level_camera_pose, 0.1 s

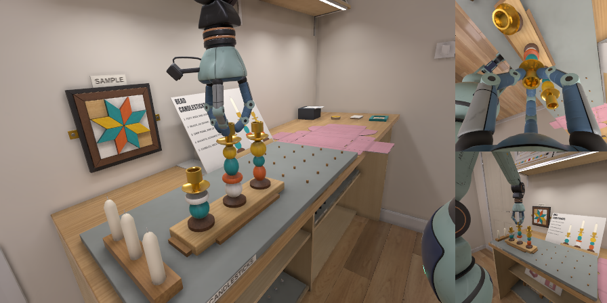R -8 94 452, 0 100 -1, 25 0 97, 22, tips 0 -19 146, 17 9 146, -17 10 146. Base. Camera 1109, -3 31 95, 100 9 0
R498524363500600499525500597022t500500500i500500500m500500500 B500500500

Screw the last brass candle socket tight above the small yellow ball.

R498524363500600499570500572008t500513494i484493492m514491492
